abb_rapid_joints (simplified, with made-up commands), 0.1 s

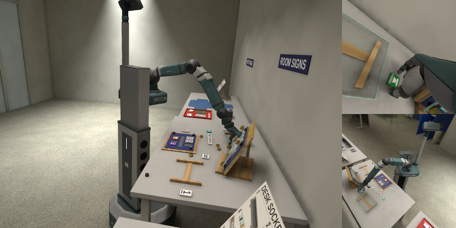R joints 74 66 79 -2 -4, 258 -641 22, -4 -1 -100, 33 -94 -1, 30, tips 15 16 124, 15 78 126, 6 43 74. Torso joints 766. Base. Camera -961 -1320 606, 65 70 -28, 74 -67 5
MoveAbsJ [73.9,66.4,78.8,-1.9,-4.2], v10, fine, tool0;
g_MoveTo 29.7;
Set_thumb [15.1,15.9,124.2];
Set_index [15.3,78.2,125.7];
Set_middle [6.1,43.2,74.3];
Set_torso [766.4];
Set_base [0.0,0.0,0.0];

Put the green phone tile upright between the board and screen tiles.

MoveAbsJ [74.0,67.3,78.3,-2.4,-4.1], v80, fine, tool0;
g_MoveTo 29.6;
Set_thumb [15.0,16.1,124.2];
Set_index [15.3,77.9,125.7];
Set_middle [6.4,43.3,73.9];
Set_base [0.1,0.0,0.0];
